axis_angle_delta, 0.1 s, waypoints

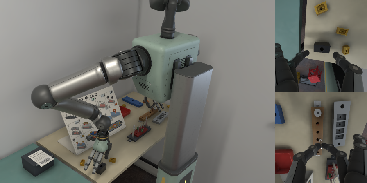R 389 -377 87, -9 -3 -100, -97 -21 9, 0, tips 0 -10 145, 23 90 139, 0 8 146, -23 90 139. L 190 251 70, -1 2 -100, 23 -97 -3, 66, tips 0 43 145, 23 -102 129, 0 -41 147, -23 -98 133. Base. Camera -629 968 1018, 58 -68 -44, -73 -68 8

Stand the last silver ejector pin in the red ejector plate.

right position: -2.6 7.0 1.7; rotation: -0.46 0.34 -0.82 5.4; thumb: 0.0 1.0 -0.4; index: 0.0 -0.9 0.5; middle: 0.0 -1.6 -0.8; ring: 0.0 -0.4 0.3
left position: 0.0 0.1 0.0; rotation: -0.98 0.18 -0.01 0.1; gripper: 6.7; thumb: 0.0 0.1 0.0; index: 0.0 0.0 0.0; middle: 0.0 0.0 0.0; ring: 0.0 -0.4 -0.4
base: 0.0 0.0 0.0
